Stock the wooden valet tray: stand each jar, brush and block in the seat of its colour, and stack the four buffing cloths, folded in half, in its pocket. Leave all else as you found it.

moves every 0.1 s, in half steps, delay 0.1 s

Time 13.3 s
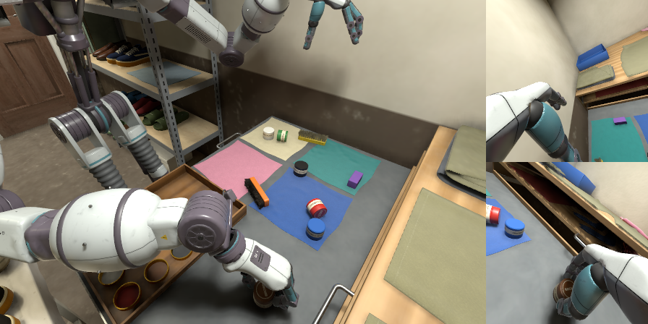C540 R508640310500600500593500462043t522525653i530587654m506589654e368590320 L565546455516599495406517529119t521514652i530370654m506370654e485572538

Rt501517497i500489498m500493498
hold
hold
R500492500
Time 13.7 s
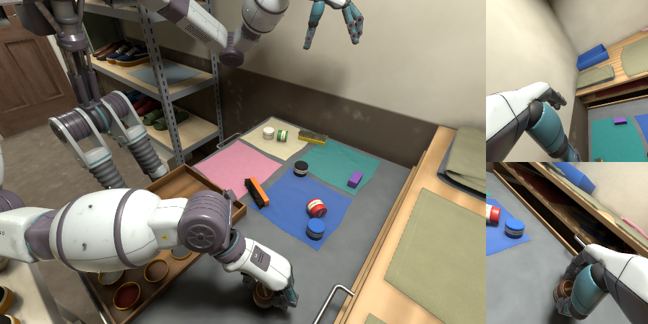C540 R508640310500600500593500462041t522526653i530586654m506589654e368590320 L565546455516599495406517529119t521514652i530370654m506370654e485572538

R500482500
R500462500
R500446500
R494430502500504500500
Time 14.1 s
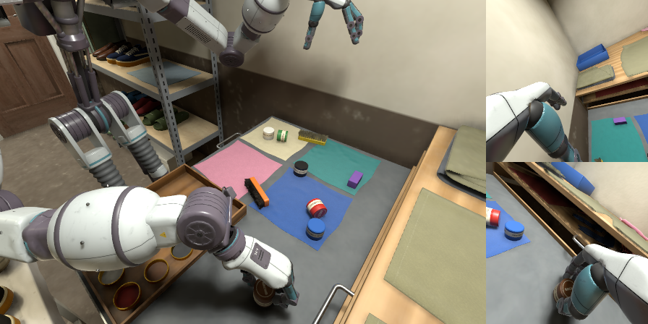C540 R508637310500600500593500462041t522526653i530586654m506588654e368589320 L565546455516599495406517529119t521514652i530370654m506370654e485572538

R485424503500508500500
R461436507501518502500
R440458512501526502500
R422482518501534502500
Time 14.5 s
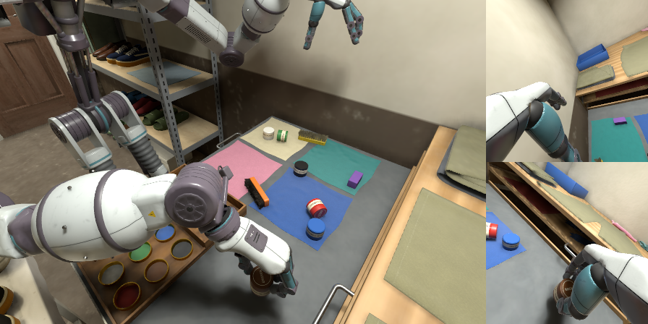C540 R504623311500600500590500457041t522526653i530586654m506588654e366588317 L565546455516599495406517529119t521514652i530370654m506370654e485572538

R418494518500536500500
R418500518500536500500
R419502517498536501500e447518525
R419502517500536503500e450516526
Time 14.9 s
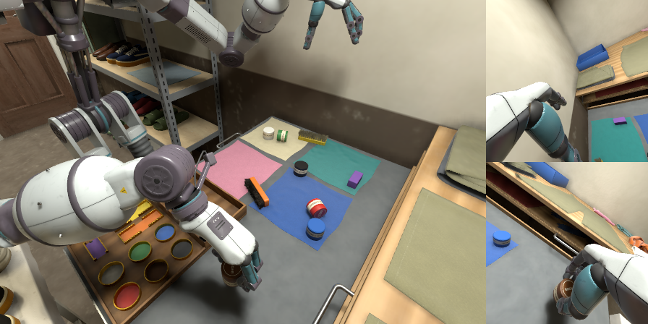C540 R489621314501600501577500437041t522526653i530586654m506588654e355592322 L565546455516599495406517529119t521514652i530370654m506370654e485572538

R418502518500536503500e452516529
R418500518500536503500e452516533
R419502520500536503500e455516536
R419500517500536503500e458516537
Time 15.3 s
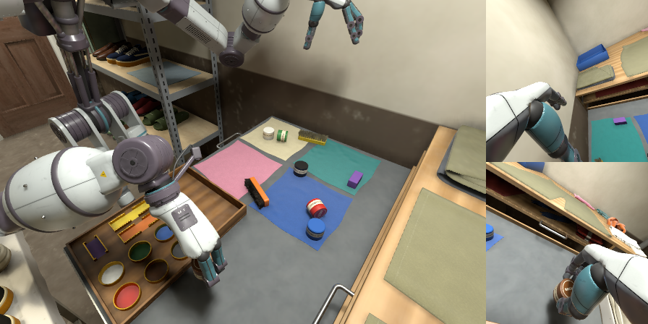C540 R472621318501600501560500420041t522526653i530586654m506588654e344595328 L565546455516599495406517529119t521514652i530370654m506370654e485572538

R418502518500538503500t502517497i499489498e458516537
R418502518500538503500
R418504518500536503500
R421514519500534503500
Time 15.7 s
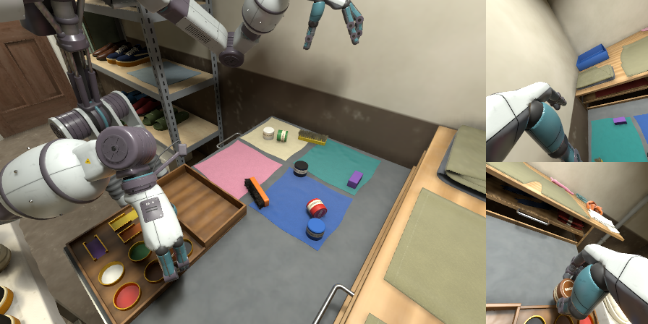C540 R456620321501600501537500407041t522526653i530586655m506588654e334598336 L565546455516599495406517529119t521514652i530370654m506370654e485572538

R425526518500532503500
R443540513500524503500e462506536
R466548507500514503500e470502523
R482544503500508503500e483500514
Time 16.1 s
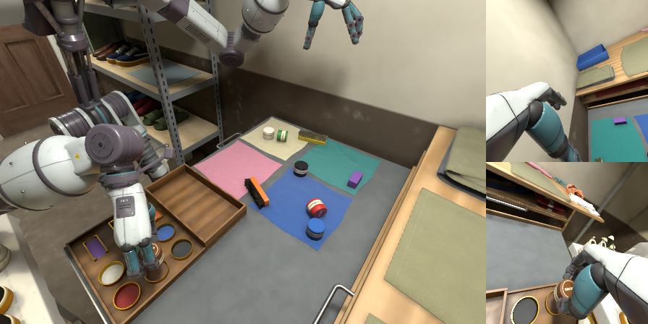C540 R442625324501600501517500401041t522526653i530586655m506588654e325600344 L565546455516599495406517529119t521514652i530370654m506370654e485572538

R492530503
hold
R498504501
hold
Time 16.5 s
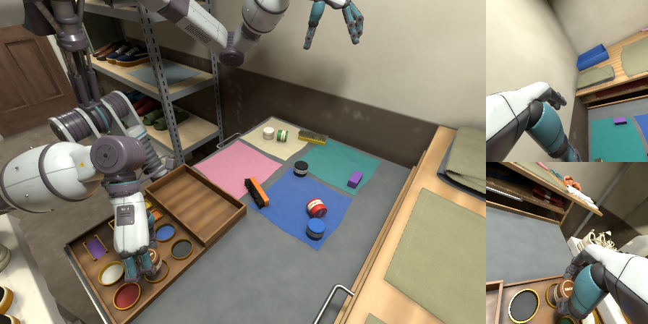C540 R439631325500600500513500401041t522526653i530586655m506588654e322600347 L565546455516599495406517529119t521514652i530370654m506370654e485572538

hold
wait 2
R502502499
R503504498
R506506498
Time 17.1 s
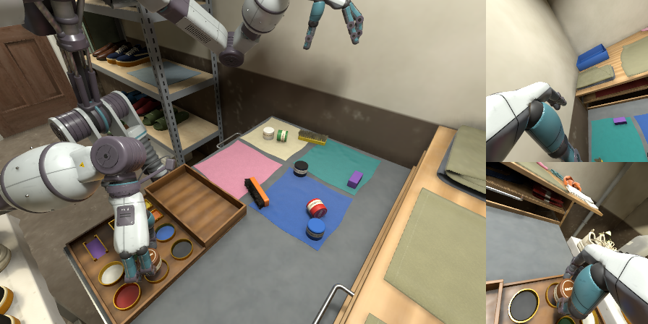C540 R439632324500600500514500401041t522526653i530586655m506588654e322600347 L565546455516599495406517529119t521514652i530370654m506370654e485572538

R506508498
R506510498
R505510497
R503510498
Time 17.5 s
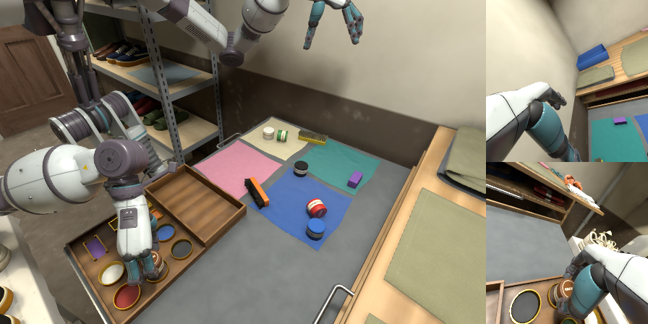C540 R440633324500600500513500401041t522526653i530586655m506588654e323601347 L565546455516599495406517529119t521514652i530370654m506370654e485572538

R502510499
R500510500
R500510500
R498510501
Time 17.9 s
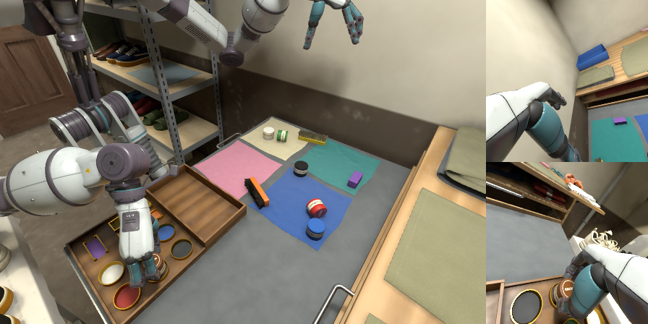C540 R441636324500600500514500401041t522526653i530586655m506588654e323601348 L565546455516599495406517529119t521514652i530370654m506370654e485572538

R498512501
R500512500
R500512500
R500498500
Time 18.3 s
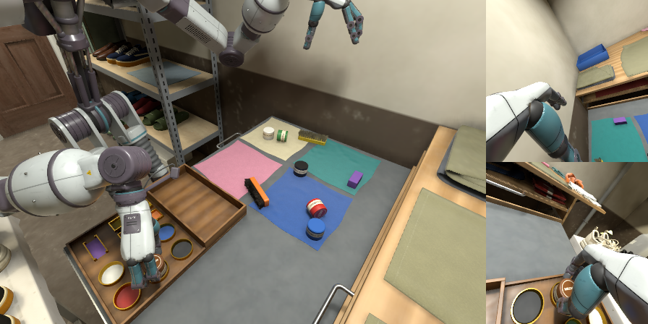C540 R441637324500600500514500401041t523526653i530586655m506588654e322601348 L565546455516599495406517529119t521514652i530370654m506370654e485572538

R497496500
hold
Rt499517496m501494499
hold
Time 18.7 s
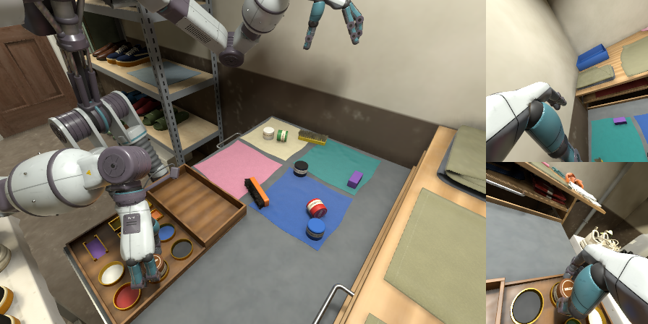C540 R441637324500600500514500401041t523526653i530586655m506588654e322601348 L565546455516599495406517529119t521514652i530370654m506370654e485572538

hold
hold
hold
R500502500
R500504500497500500500
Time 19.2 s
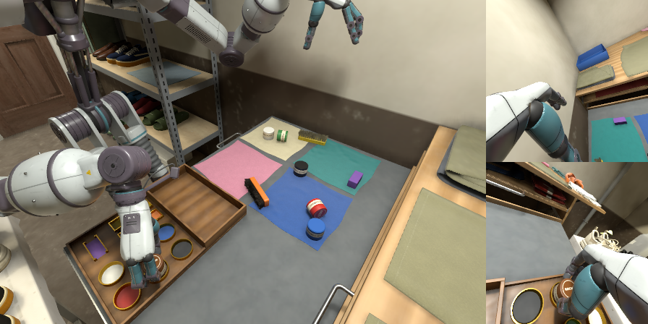C540 R441637324500600500513500401041t522526653i530586655m506588655e322601348 L565546455516599495406517529119t521514652i530370654m506370654e485572538

R501506502
R500508500
R500506500
R500506500
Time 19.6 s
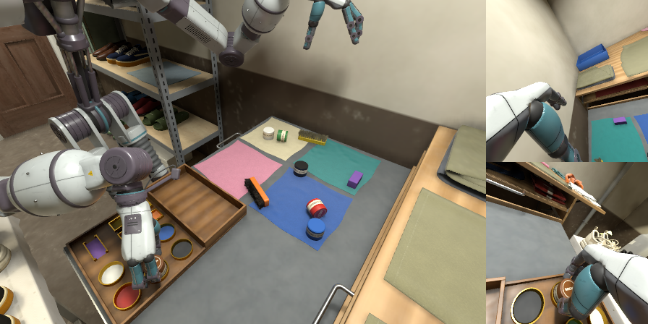C540 R441638324500600499513499401041t521526653i530586655m506589655e322601349 L565546455516599495406517529119t521514652i530370654m506370654e485572538

R500506500
R500508500
R500500500t502517497i499489497
hold
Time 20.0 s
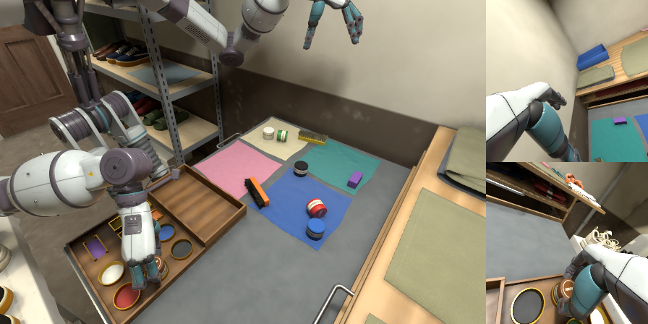C540 R441639324500600499513499401041t521526653i530586655m506588655e322601349 L565546455516599495406517529119t521514652i530370654m506370654e485572538

hold
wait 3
Rt501509499i500494499m500497499
Rt499500500i500499500m500499500
Rt500499500i500501500m500501500
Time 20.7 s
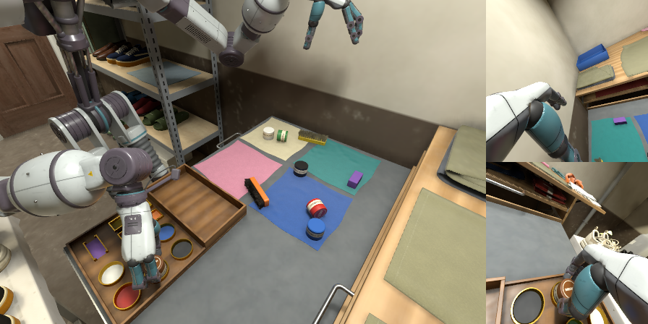C540 R441638324500600499513499401041t521525653i529586654m506588655e322601349 L565546455516599495406517529119t521514652i530370654m506370654e485572538

hold
Rt501500500i500501500m500501500
Rt500499500i500501500m500501500
Rt500495500i500506500m500506500
Rt500491500i500512500m500509500
Rt500490500i500513500m500511500
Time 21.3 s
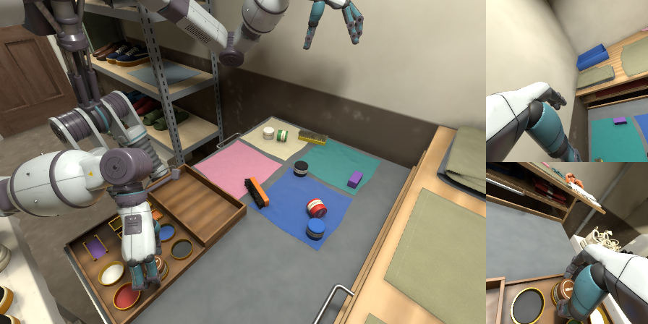C540 R441639324500600499513499401051t521521653i530591655m506593655e322601349 L565546455516599495406517529119t521514652i530370654m506370654e485572538

Rt500491500i500511500m500509500
Rt500496500
hold
hold
hold
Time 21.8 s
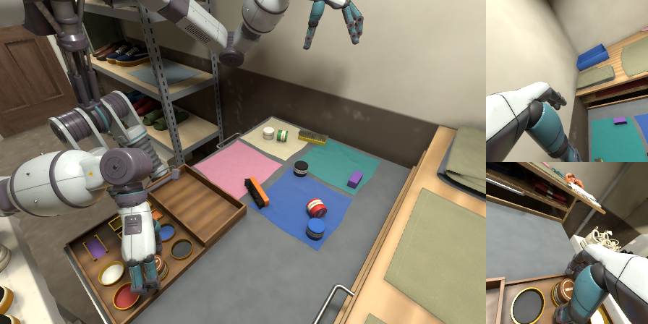C540 R441638324500600499513499401072t521512653i530604655m506604655e322601349 L565546455516599495406517529119t521514652i530370654m506370654e485572538

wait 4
R500494500
R500484500
R501464502
R500442500
R515428504500496503500e536500478
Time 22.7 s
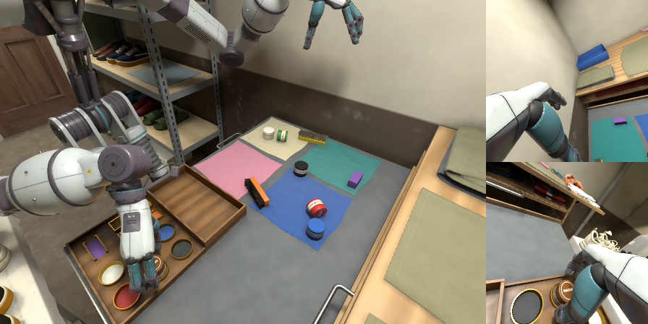C540 R441635324500600499513499401072t521512653i530604655m506604655e323601349 L565546455516599495406517529119t521514652i530370654m506370654e485572538

R540428511500488507500e565502467
R568446521499480513500e595506465
R591472529498474518500e613508470
R605490534495470521500e621506474
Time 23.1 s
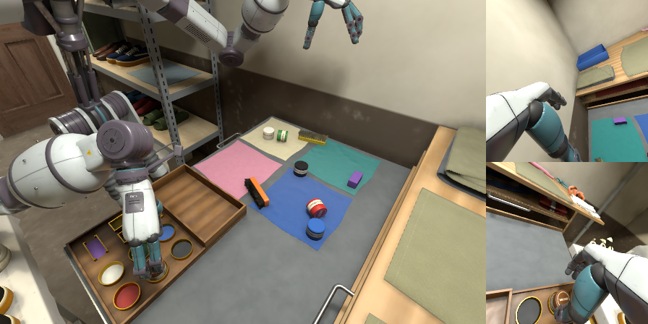C540 R447622326497600498521499402072t521512653i530604655m506604655e334602343 L565546455516599495406517529119t521514652i530370654m506370654e485572538

R608496536494466519500e622500478
R606498536494466519500e615496483
R606498536493466517500e611492488
R606498536491468516500e610488494
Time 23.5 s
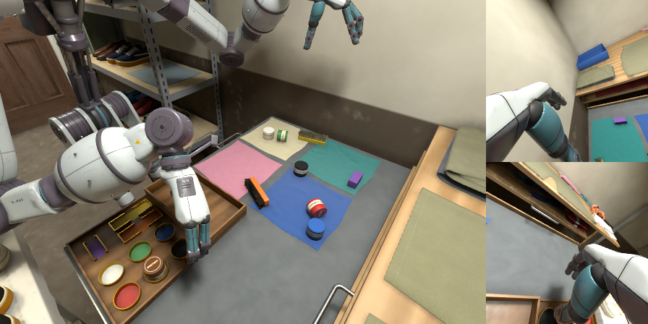C540 R468621333483598492542499409072t521512653i530604655m506604655e358602339 L565546455516599495406517529119t521514652i530370654m506370654e485572538

R604500537491468516500e605484497
R605500539491468516500
R605498539490466514500
R604498537489466512500
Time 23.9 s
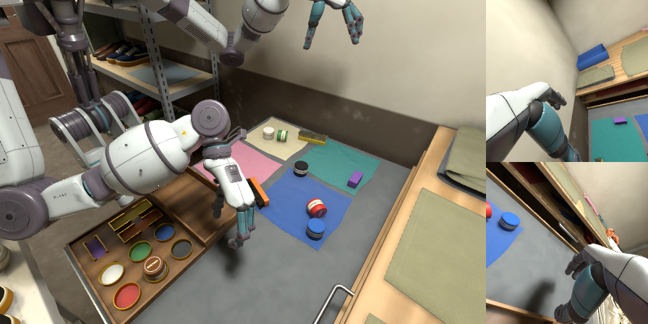C540 R489620340474595480561500421072t521512653i530604655m506604655e380599338 L565546455516599495406517529119t521514652i530370654m506370654e485572538

R604500537488466511500
R604500537488468511500e589470509
R604500540485468510500e587466510
R602500538484466509500
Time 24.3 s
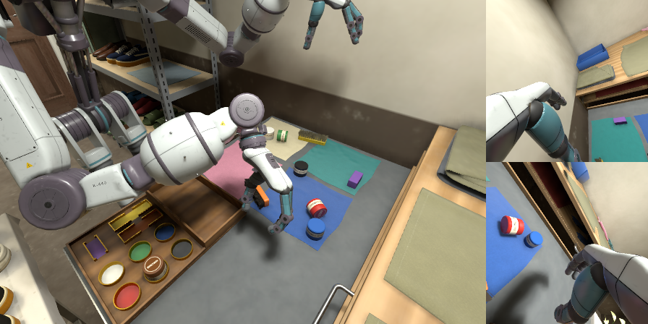C540 R509619347471589465577501437072t521512653i530604655m506604655e400594340 L565546455516599495406517529119t521514652i530370654m506370654e485572538

R604502540486466508500
R600508535486466508500
R599518531483468507500
R587538517485472506500
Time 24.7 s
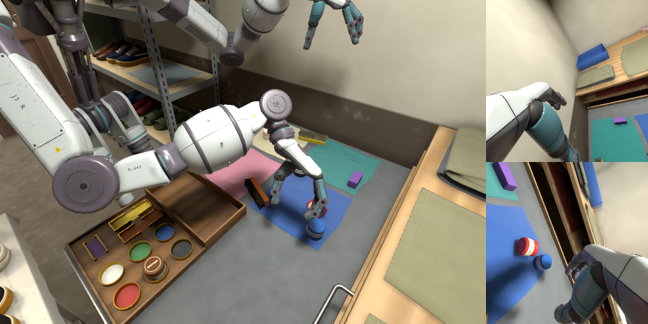C540 R530619353474582449590501456072t521512653i530604655m506604655e417587344 L565546455516599495406517529119t521514652i530370654m506370654e485572538

R567554502488478504500
R543556492491484501500e516492506
R525544490494490499500e506496501
R513524494
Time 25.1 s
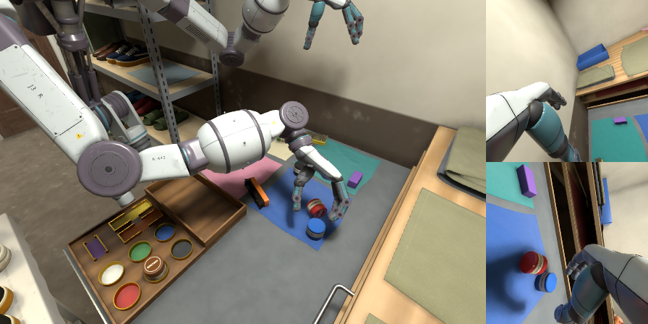C540 R545628354479575437595502470072t521512653i530604655m506604655e426582349 L565546455516599495406517529119t521514652i530370654m506370654e485572538

R503512498
hold
hold
hold
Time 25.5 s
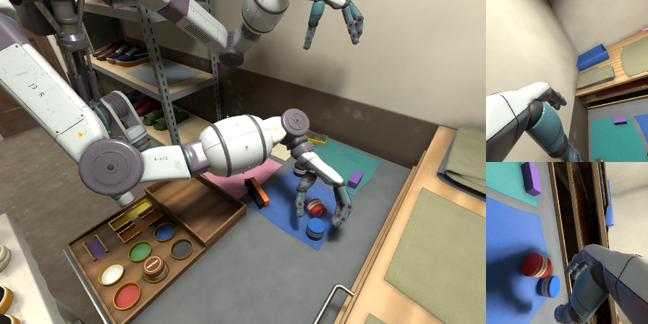C540 R547631354480574436596501471072t521512653i530604655m506604655e427582349 L565546455516599495406517529119t521514652i530370654m506370654e485572538

R500504500
R501510502500498500500
R500516503
R500524503
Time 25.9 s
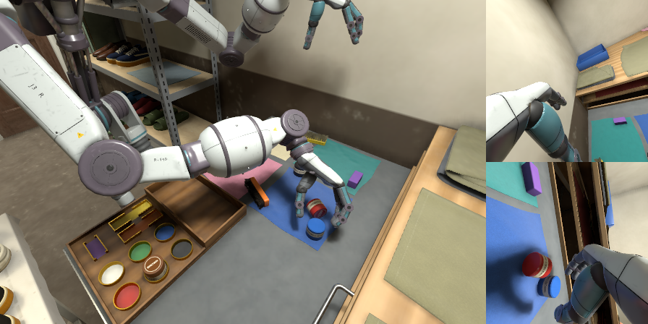C540 R547631354481575436596500472072t521512653i530604655m506604655e426582349 L565546455516599495406517529119t521514652i530370654m506370654e485572538

R500532503499500498500
R502538503
R502534503
R501528502
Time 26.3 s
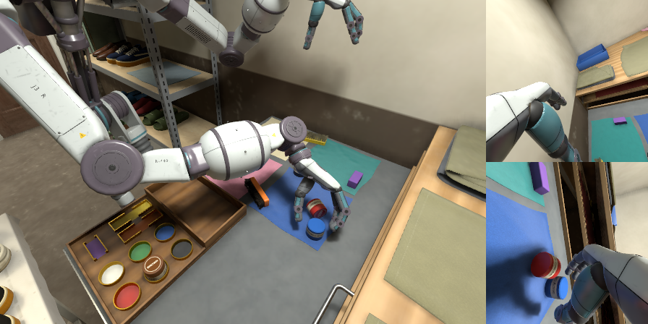C540 R547637354482574436596500472072t521512653i530604655m506604655e426584351 L565546455516599495406517529119t521514652i530370654m506370654e485572538

R500520503
R500514503
hold
hold
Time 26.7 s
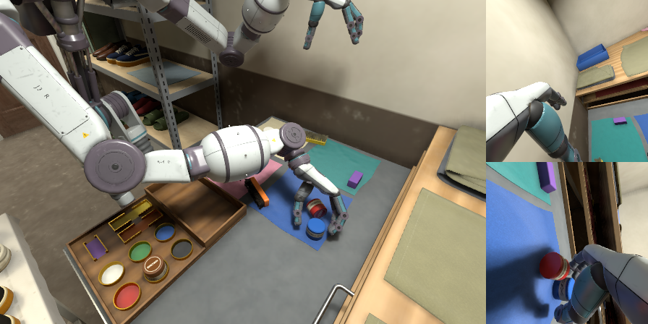C540 R547642355482574436596500472072t521512653i530604655m506604655e426585353 L565546455516599495406517529119t521514652i530370654m506370654e485572538

hold
Rt500504500i500499500m500498499
Rt500507500i500495500m500495499
Rm500495500
Rt500505500i500495500m500495500
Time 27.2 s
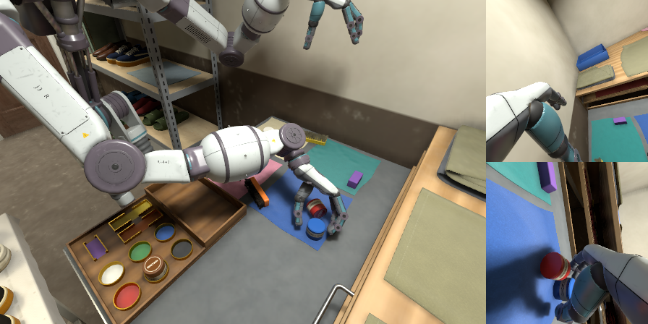C540 R547642355482574436596500472065t521516653i530602655m506601654e426585353 L565546455516599495406517529119t521514652i530370654m506370654e485572538

Rt500504500i500495500m500495500
Ri500495500m500495500
Rt500503500i500495500m500495500
Rt500503500i500495500m500495500
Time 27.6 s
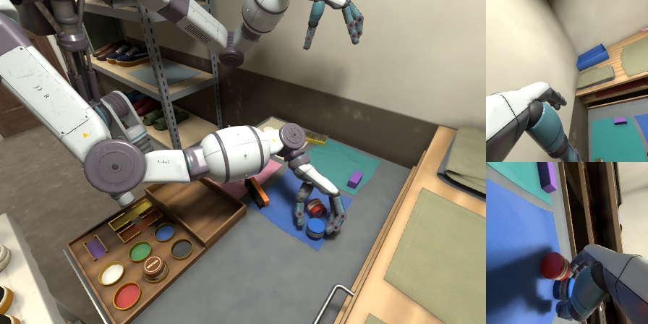C540 R547642355482574436596500472054t521521653i530595655m506595654e426585353 L565546455516599495406517529119t521514652i530370654m506370654e485572538

Rt500504500i500495500m500495500
Rt500504500i500495500m500495500
Rt500504500i500495500m500495500
Rt500499500i500494500m500501500
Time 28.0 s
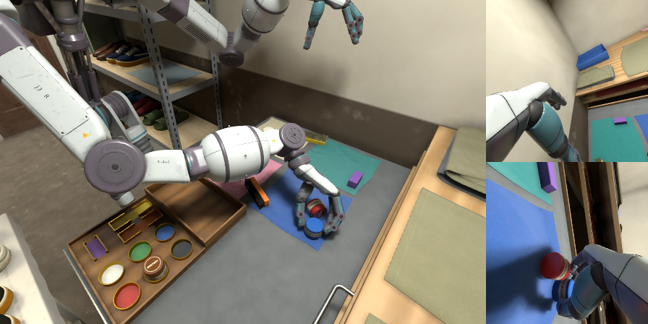C540 R547642355482574436596500472046t521523653i530589655m506590655e426585353 L565546455516599495406517529119t521514652i530370654m506370654e485572538

Rt500501500i500499500m500499500
Rt501508499i500496499m500497499
Rt501516497i500493498m500495498
Rt501520496i500490497m500494498
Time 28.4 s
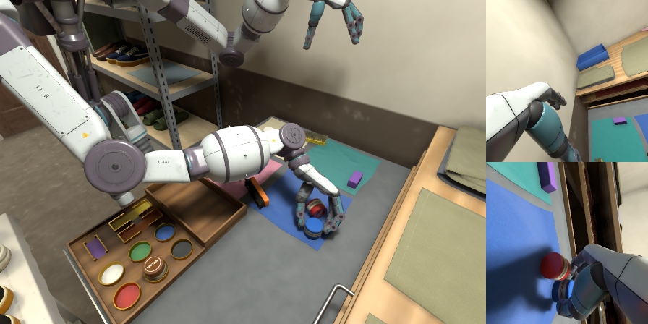C540 R547642355482574436596500472044t521524653i530587655m506589655e426585353 L565546455516599495406517529119t521514652i530370654m506370654e485572538

hold
Ri500488498m500493499
hold
Rm500492498
hold
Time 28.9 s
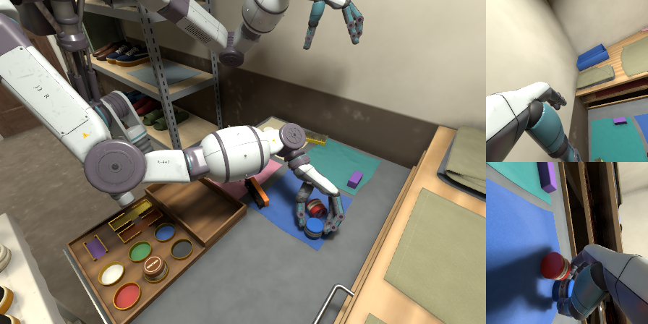C540 R547642355482574436596500472042t521525653i530587655m506589655e426585353 L565546455516599495406517529119t521514652i530370654m506370654e485572538

hold
R500490500
R500476500
R498452497502500499500e498490477
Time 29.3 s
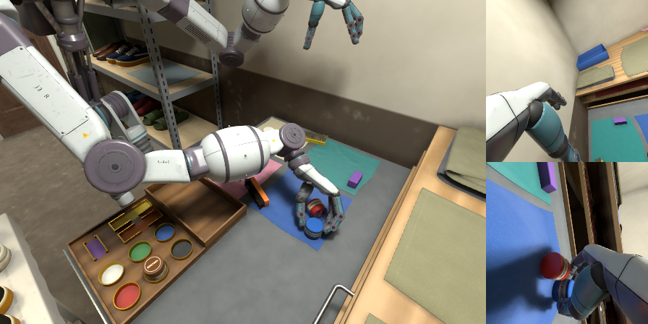C540 R547642355482574436596500472042t521525653i530587655m506589655e426585353 L565546455516599495406517529119t521514652i530370654m506370654e485572538

R493438493508500497500
R481448479518504495500
R470470467529506492500
R463486460535508490500
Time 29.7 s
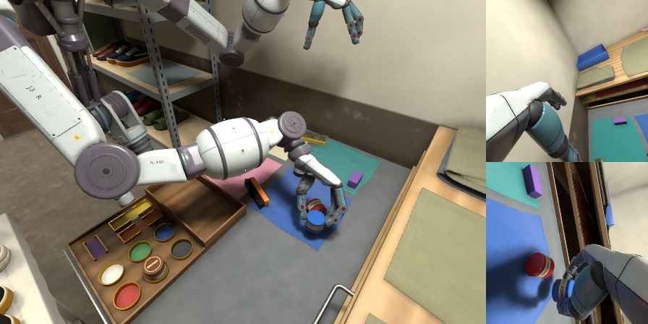C540 R545632354483578440596499472042t521525653i530587655m506589655e423584347 L565546455516599495406517529119t521514652i530370654m506370654e485572538

R463490460536508489500
R463492460535508488500
R461496461535508488500e434514461
R460496460535508488500e435512463
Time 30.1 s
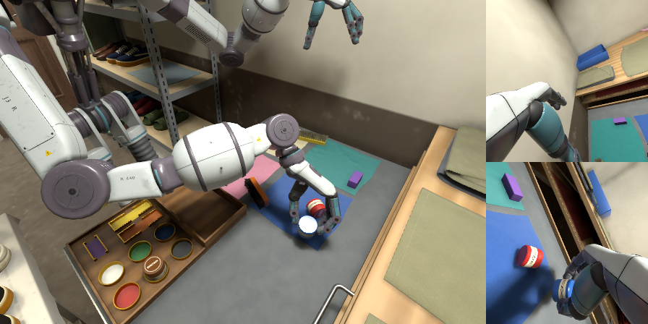C540 R538630347487591462594499467042t521525653i530587655m506589655e411588339 L565546455516599495406517529119t521514652i530370654m506370654e485572538

R461496459535508488500e433512467
R460498460534508486500e432514472
R461498461534508486500e430512473
R461496461534508486500
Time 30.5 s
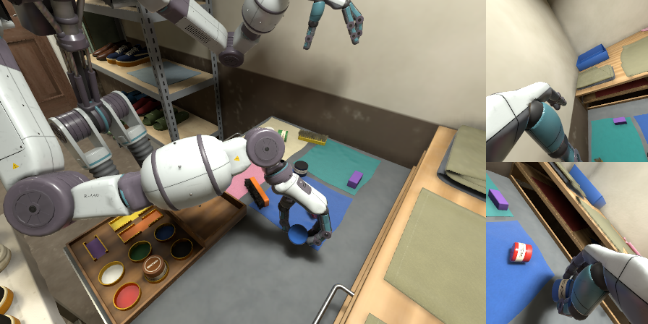C540 R531630340494599485592500462042t521525653i530587655m505589655e397590332 L565546455516599495406517529119t521514652i530370654m506370654e485572538

R461500461534508486500
R460498460533508484500
R460500460535508483500
R461498461535508483500
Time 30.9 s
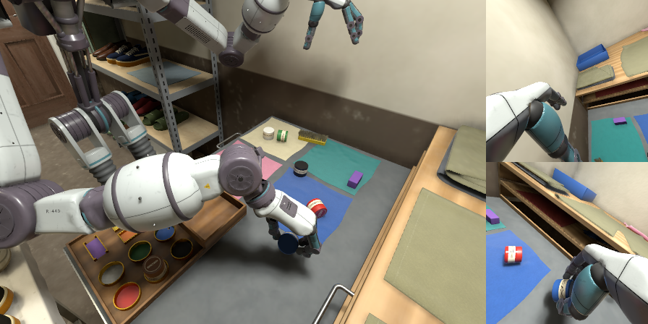C540 R523629333504600509590500457042t521525653i530587655m505589655e383592328 L565546455516599495406517529119t521514652i530370654m506370654e485572538

R459500463535508483500
R459500463532508483500
R458502461532508483500
R459502463532508480500e432498489
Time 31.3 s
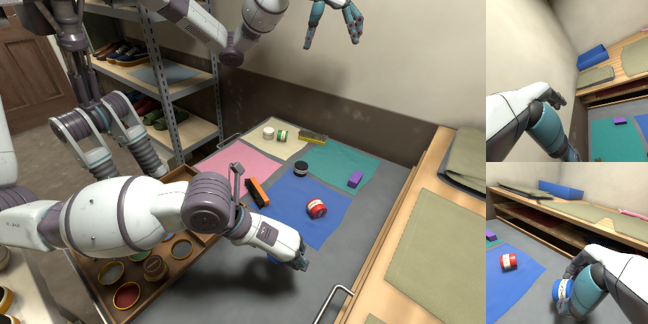C540 R516629326517594531588500452042t521525653i530587655m505589655e369593326 L565546455516599495406517529119t521514652i530370654m506370654e485572538

R462502463532508480500
R460510464532508480500
R463518465532506480500
R468538469529506482500
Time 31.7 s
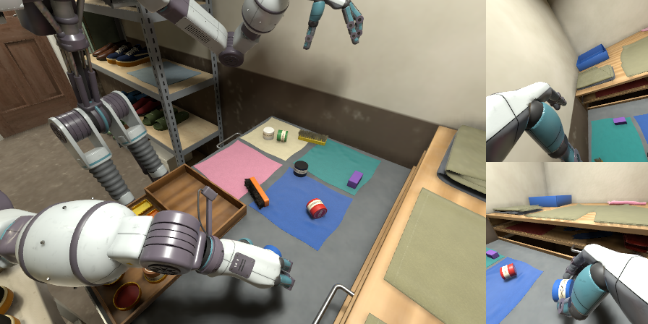C540 R509629320531581549585500447042t521525653i530587655m505589655e356593324 L565546455516599495406517529119t521514652i530370654m506370654e485572538

R478550476524506486500
R485550486516504491500
R491534491510502493500
R496516498
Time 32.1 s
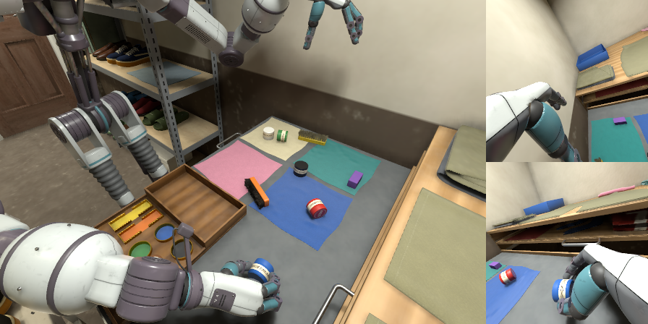C540 R504637315540569561583500444042t521525653i530586655m505589655e349594326 L565546455516599495406517529119t521514652i530370654m506370654e485572538

R498506501502502499500
hold
hold
hold
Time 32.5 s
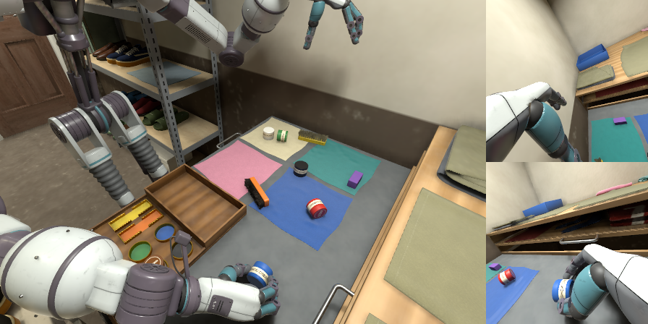C540 R503639315542567562583500444042t521525653i530586655m505589655e349595327 L565546455516599495406517529119t521514652i530370654m506370654e485572538

R500502500
R500504500
R500506500
R500506500
R500508500
